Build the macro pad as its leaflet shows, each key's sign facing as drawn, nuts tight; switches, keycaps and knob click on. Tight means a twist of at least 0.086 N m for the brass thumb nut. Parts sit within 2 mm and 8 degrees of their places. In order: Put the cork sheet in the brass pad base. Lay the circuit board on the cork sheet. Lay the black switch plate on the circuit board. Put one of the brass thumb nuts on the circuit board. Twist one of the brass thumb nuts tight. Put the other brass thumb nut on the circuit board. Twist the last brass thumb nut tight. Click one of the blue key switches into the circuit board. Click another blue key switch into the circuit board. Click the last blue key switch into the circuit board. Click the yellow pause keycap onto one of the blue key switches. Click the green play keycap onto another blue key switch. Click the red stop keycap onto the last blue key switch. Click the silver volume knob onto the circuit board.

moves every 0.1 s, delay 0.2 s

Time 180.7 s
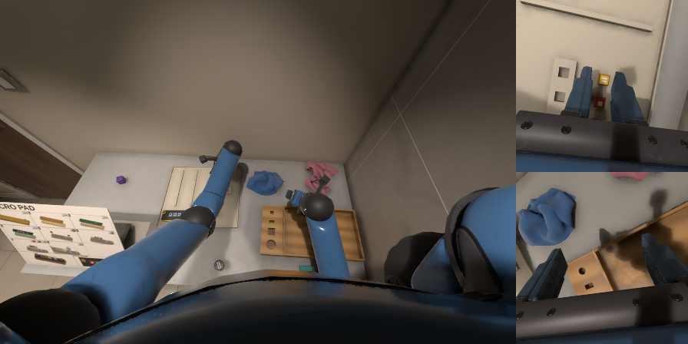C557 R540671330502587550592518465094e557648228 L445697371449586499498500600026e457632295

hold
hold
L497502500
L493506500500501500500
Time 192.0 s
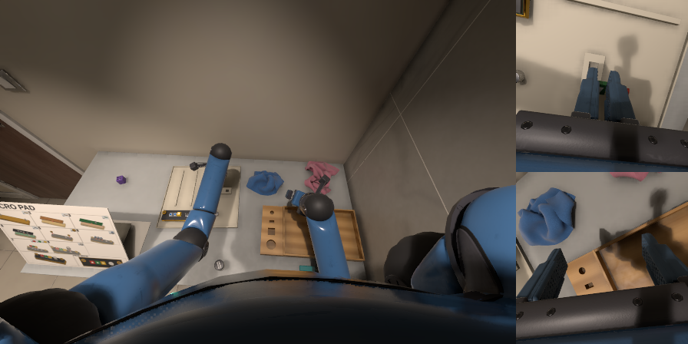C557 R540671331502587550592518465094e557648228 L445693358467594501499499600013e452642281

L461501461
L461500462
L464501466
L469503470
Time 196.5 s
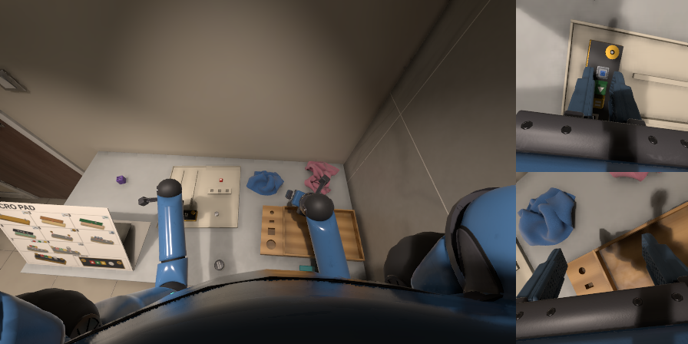C557 R540671331502587550592518465094e557648229 L407697326467594500500500600022e442652249

L522496522
L531499531
L537500537
L540500540
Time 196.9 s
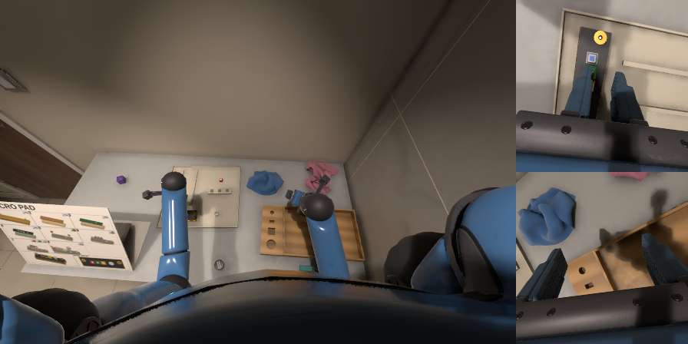C557 R540671331502586550592518465094e557648229 L414694334466594500500500600026e443650257

L541500540
L540499540
L540499540
L540499539
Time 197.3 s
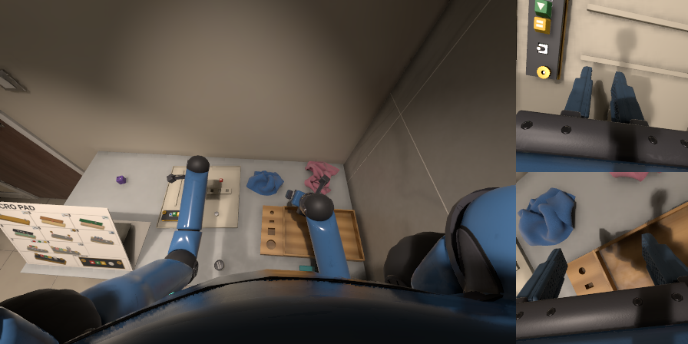C557 R540671330502587550592518465094e557648228 L432694351466594500500501600026e447645274

L536500535
L530502530501500499500
L521506520
L511510510
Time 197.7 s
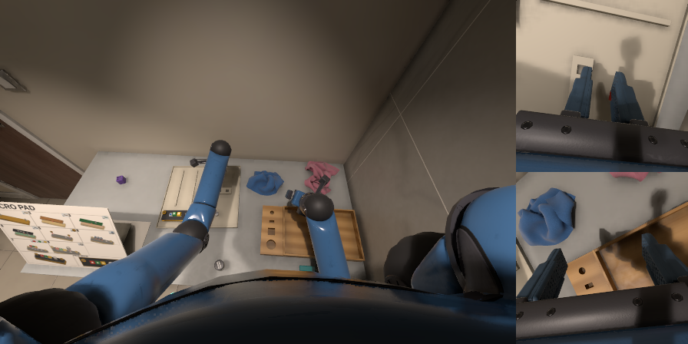C557 R540671330502587550592518465094e557648228 L447694366466594499500501600026e453638288

L504510504
L501507501
L500504500
hold
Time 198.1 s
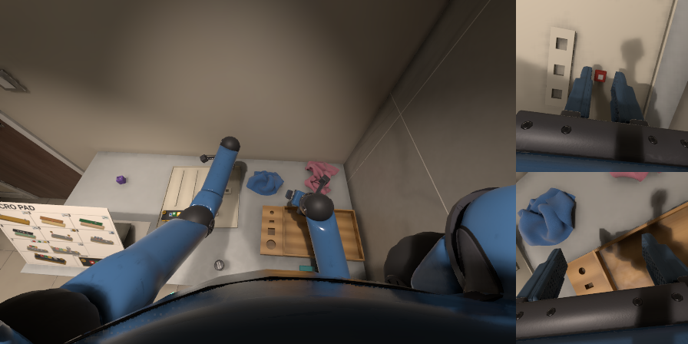C557 R540671331502587550592518465094e557648228 L453698372467594500500500600026e456632295

hold
L498503500
L496506499
L494510500
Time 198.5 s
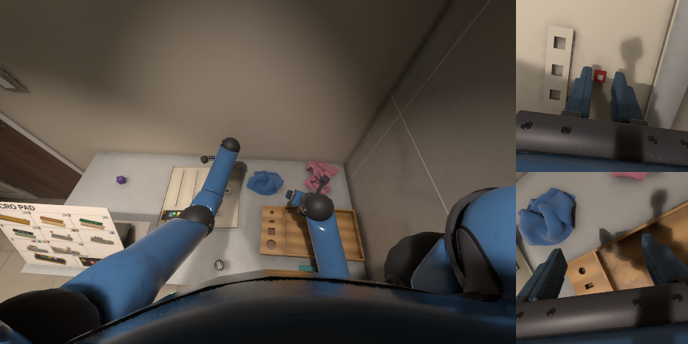C557 R540671331502587550592518465094e557648228 L453699372467594500500500600026e456632295

L494513500
L496510500
L498506500
hold
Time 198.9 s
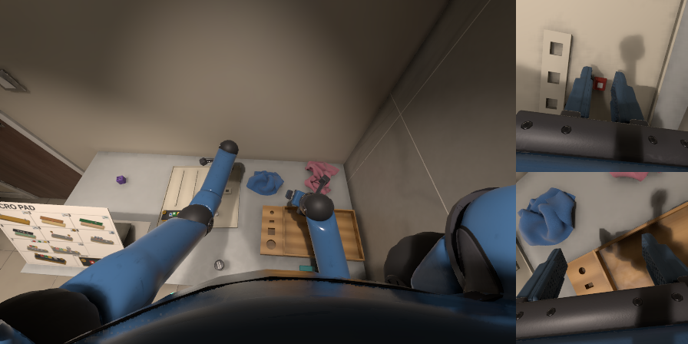C557 R540671331502587550592518465094e557648228 L451704372467594500500500600026e455632296

hold
L500499500500500500474
hold
hold
hold
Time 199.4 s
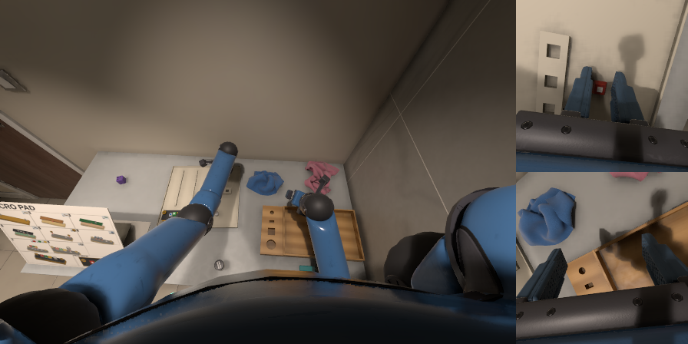C557 R540671331502587550592518465094e557648228 L451705372467594500500500600026e455632296

hold
hold
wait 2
L500496499
L500490499
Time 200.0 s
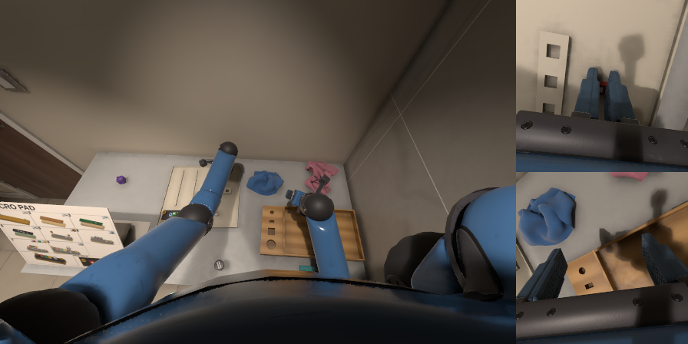C557 R540671331502587550592518465094e557648228 L451705372467594500500500600013e455632296

L496481496
L491476490
L482478481
L473484472
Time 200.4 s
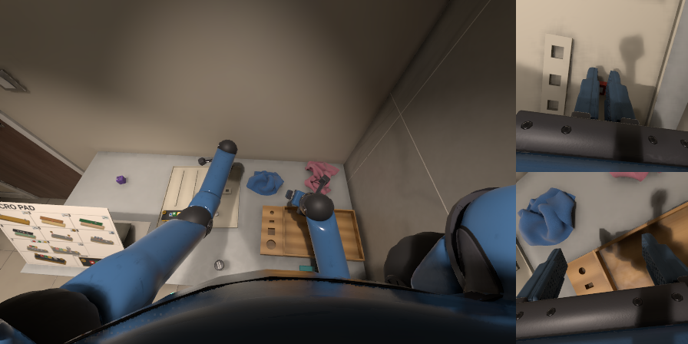C557 R540671330502587550592518465094e557648228 L449699371467594501500500600013e454635291

L468492466
L464498462
L463500461
L463500461
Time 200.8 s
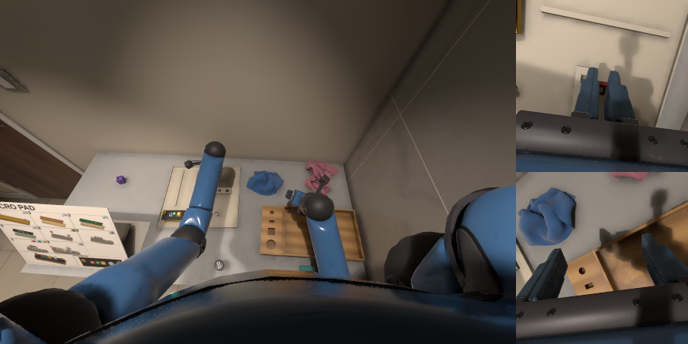C557 R540671331502587550592518465094e557648228 L437693358467594501500499600013e447644276

L464500462
L464501462
L467502465499501500500
L472502470
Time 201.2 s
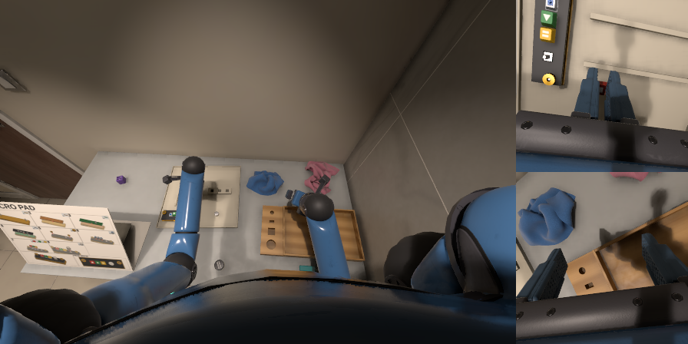C557 R540671331502587550592518465094e557648228 L421693341467594501500499600013e443650260

L480504479500500501500
L488505488
L495503495
L499501498
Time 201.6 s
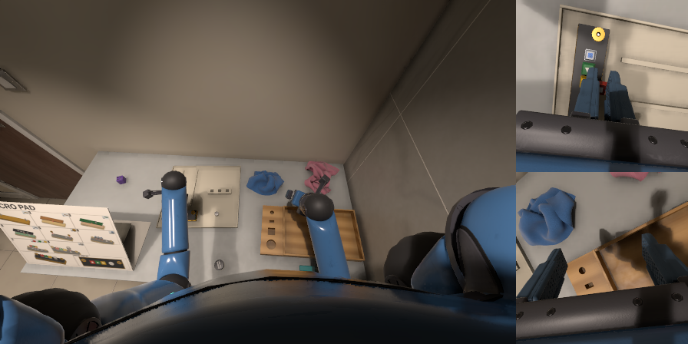C557 R540671331502587550592518465094e557648229 L411694330467595501501500600013e442651252

hold
hold
L497500499
L494500498
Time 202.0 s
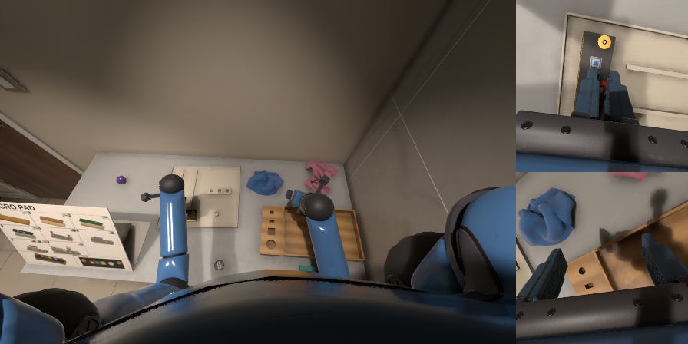C557 R540671330502587550592518465094e557648228 L409695329467594500501500600013e442651250

L489500497
L485500495
L486500495
L490500497
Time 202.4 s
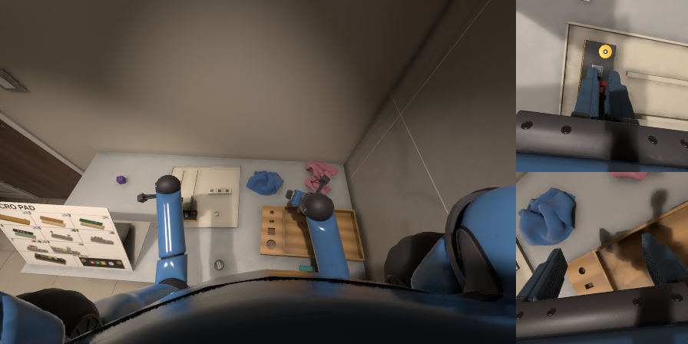C557 R540671331502587550592518465094e557648228 L405695327467594501501500600013e442652250

L495501498
L498503499
L499505500
L500506500
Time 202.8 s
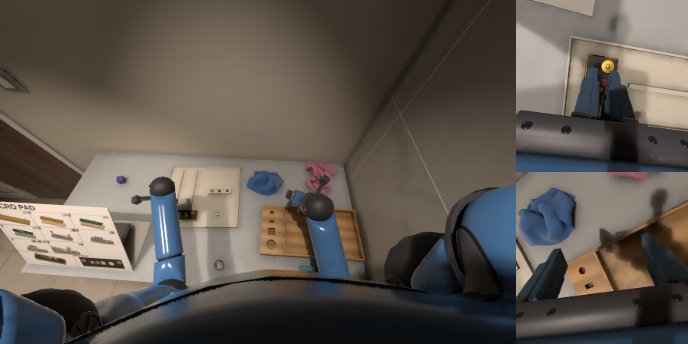C557 R540671331502587550592518465094e557648228 L402696326467594500501500600013e441652250

L500504500
L500503500
L500503500
L500505500
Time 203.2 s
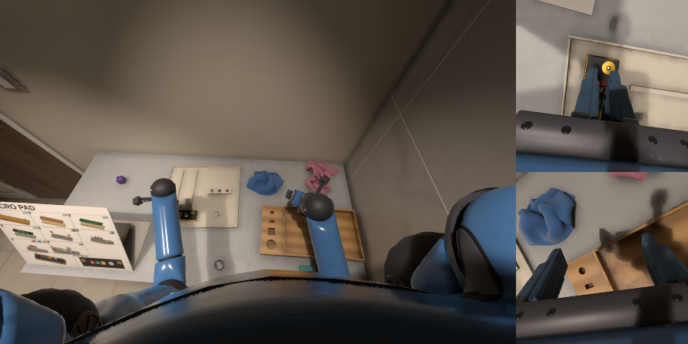C557 R540671331502587550592518465094e557648228 L402698326467594500501500600013e441652249

L500506500
L500507500
hold
hold
L500504500
